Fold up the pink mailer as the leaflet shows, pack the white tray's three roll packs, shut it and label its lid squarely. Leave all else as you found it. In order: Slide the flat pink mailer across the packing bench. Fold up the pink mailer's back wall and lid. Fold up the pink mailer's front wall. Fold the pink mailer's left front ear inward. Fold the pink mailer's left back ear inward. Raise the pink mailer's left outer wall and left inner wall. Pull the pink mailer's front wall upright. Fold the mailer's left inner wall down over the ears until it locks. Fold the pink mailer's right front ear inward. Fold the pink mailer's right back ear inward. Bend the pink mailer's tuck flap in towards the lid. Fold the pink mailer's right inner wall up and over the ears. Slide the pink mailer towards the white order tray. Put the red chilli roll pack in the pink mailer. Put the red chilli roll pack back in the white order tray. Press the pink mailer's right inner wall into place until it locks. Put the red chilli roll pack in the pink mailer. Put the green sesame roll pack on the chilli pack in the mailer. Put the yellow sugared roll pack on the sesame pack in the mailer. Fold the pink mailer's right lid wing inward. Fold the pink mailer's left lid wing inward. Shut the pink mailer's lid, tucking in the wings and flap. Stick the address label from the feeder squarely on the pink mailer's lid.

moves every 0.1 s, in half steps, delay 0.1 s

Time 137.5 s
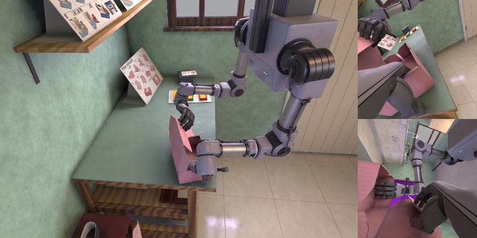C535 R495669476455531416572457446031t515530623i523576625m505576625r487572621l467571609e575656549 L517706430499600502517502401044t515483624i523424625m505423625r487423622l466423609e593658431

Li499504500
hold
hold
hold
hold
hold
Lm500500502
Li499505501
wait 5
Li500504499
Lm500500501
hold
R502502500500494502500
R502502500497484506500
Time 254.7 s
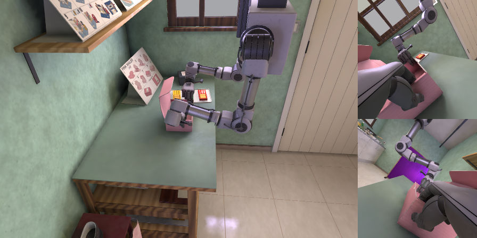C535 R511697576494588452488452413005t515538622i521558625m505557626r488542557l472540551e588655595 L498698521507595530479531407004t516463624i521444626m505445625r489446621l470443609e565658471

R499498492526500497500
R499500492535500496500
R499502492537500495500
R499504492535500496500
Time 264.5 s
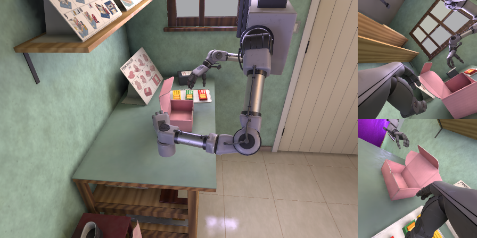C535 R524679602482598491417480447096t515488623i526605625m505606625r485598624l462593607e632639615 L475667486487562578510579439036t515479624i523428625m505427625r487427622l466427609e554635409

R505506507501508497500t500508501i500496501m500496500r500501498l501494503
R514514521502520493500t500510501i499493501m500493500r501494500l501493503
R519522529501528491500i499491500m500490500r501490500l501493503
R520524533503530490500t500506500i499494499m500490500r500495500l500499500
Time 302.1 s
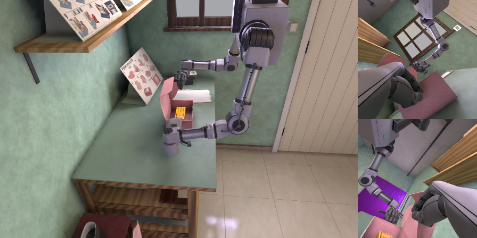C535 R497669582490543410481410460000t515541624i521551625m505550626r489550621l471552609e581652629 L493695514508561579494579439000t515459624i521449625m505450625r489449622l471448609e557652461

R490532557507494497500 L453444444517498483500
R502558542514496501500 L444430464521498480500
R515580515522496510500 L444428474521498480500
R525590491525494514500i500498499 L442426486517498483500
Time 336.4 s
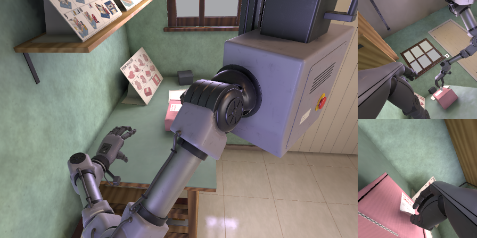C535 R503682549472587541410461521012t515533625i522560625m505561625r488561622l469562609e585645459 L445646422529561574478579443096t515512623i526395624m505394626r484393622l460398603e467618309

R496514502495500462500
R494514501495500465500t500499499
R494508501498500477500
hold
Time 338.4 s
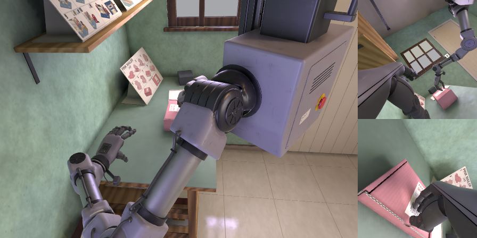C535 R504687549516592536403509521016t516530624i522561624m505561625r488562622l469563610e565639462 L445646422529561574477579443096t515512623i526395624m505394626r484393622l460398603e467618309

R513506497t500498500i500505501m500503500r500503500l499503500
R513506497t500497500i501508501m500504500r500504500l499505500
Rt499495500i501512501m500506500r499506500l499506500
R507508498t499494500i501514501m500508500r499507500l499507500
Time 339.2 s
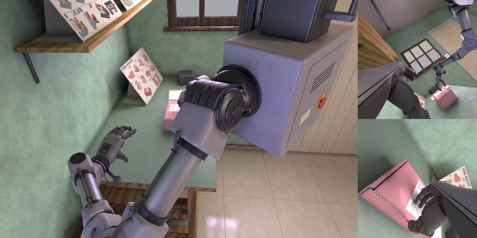C535 R506686548515592536403508521040t515521624i523578625m505574625r487574622l466574610e567640462 L445646422529561574478579443096t515512623i526395624m505394626r484393622l460398603e467618309

R464500535502500520500i500500501
R474514523501500514500i499493500
R493518505i499491500
R497506497500500503500
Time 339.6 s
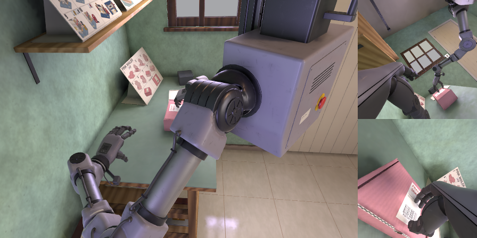C535 R500686553506593537402498521041t515520624i523578626m505574625r487574622l466574610e565638466 L445646422529561574477579443096t515512623i526395624m505394626r484393622l460398603e467618309

R492492501500500500500i500495500
R477492502i500495499
R468496505i500498499
R479510501i500501500
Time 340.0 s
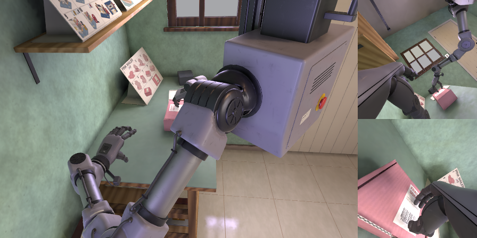C535 R497686554506593537402498521038t515520624i523572625m505574625r487574622l466574610e564637466 L445646422529561574478579443096t515512623i526395624m505394626r484393622l460398603e467618309

R498518496
R500504497
R490492502
R475492505
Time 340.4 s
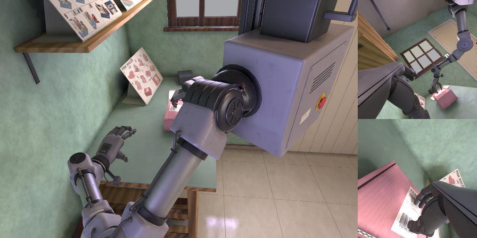C535 R495686554506593537402497521038t515520624i523573625m505574625r487574622l466574610e561636467 L445646422529561574478579443096t515512623i526395624m505394626r484393622l460398603e467617309

R467496506
R481510498
R498516493
R500504497
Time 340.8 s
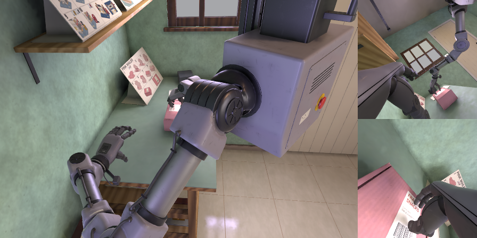C535 R490686554506593537402497521039t515520624i523574625m505574625r487574622l466574610e557633468 L445646422529561574477579443096t515512623i526395624m505394626r484393622l460398603e467618309

R492492501
R490490502i500499500
hold
hold
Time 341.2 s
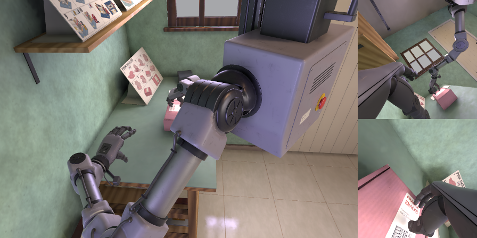C535 R489685554506593537402498521039t515520624i523574625m505574625r487574622l466574610e556632469 L445646422529561574478579443096t515512623i526395624m505394626r484393622l460398603e467618309

hold
R519460505t500498500i500502500m500502500r500502500l500502500
R541420510t500494500i501506500m500505500r500505500l499505500
R566406514t500491500i501509500m500508500r499508500l498507500
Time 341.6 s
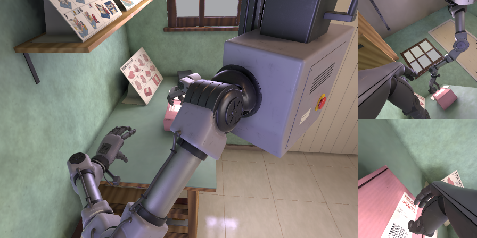C535 R491680555506593537402498521041t515519624i523574625m505575625r487575622l466576610e557633469 L445646422529561574477579443096t515512623i526395624m505394626r484393622l460398603e467618309

R583420515t500490500i501510500m500510500r499510500l498508500
R591430517t500489500i501510500m500510500r499511500l498509500
R595428520t500489500i501510500m500511500r499511500l498507499
R595428520t500489500i501511500m500511500r499511500l498507498
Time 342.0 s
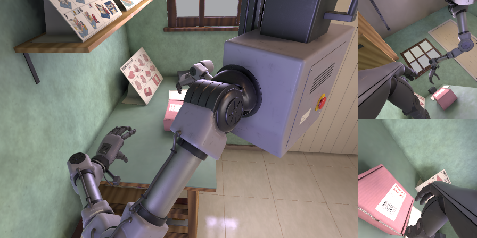C535 R508663558506593537402497521066t515506625i524587625m505587625r486588622l463587609e569636471 L445646422529561574477579443096t515512623i526395624m505394626r484393622l460398603e467617309

R587434516t500489500i501510500m500511500r499510500l498509496
R558458511t500489499i501509500m500510500r499509500l498510496
R525484505t501491498m500510500r499508500l498508496
Ri501506499r499507500l499505497
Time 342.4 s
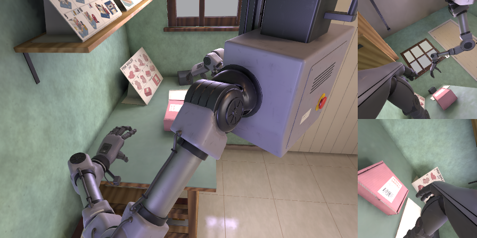C535 R522652561506593537402498521094t515492624i525601625m505602625r484601622l461599605e584637478 L445646422529561574478579443096t515512623i526395624m505394626r484393622l460398603e467617309

Rt500497499
hold
hold
hold
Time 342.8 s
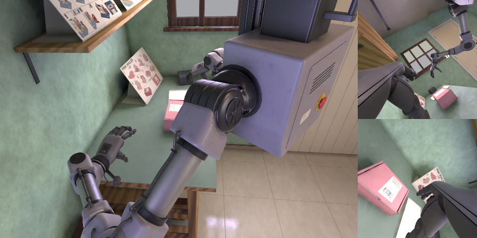C535 R522652561506593537402498521096t515488623i526606624m505606625r484607622l461599605e584636478 L445646422529561574478579443096t515512623i526395624m505394626r484393622l460398603e467618309

hold
hold
hold
hold
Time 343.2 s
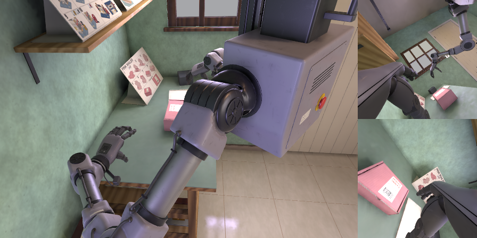C535 R522652561506593537402498521096t515488623i526606624m505606625r484607622l461599605e584636478 L445646422529561574478579443096t515512623i526395624m505394626r484393622l460398603e467618309

hold
hold
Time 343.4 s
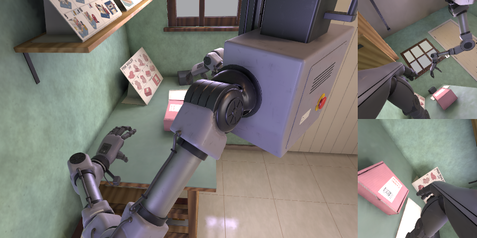C535 R522652561506593537402498521096t515488623i526606624m505606625r484607622l461599605e584636478 L445646422529561574478579443096t515512623i526395624m505394626r484393622l460398603e467618309

hold
hold
hold
hold
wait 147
done
